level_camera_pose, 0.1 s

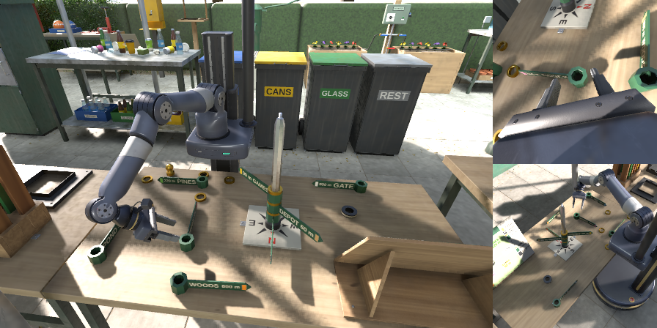R -237 639 608, 72 64 28, 36 1 -93, 61. Base. Camera 729, 0 54 84, 100 0 0
R441660402572564528536501407061 B500500500

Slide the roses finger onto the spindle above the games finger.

R441662402571564528537500407061
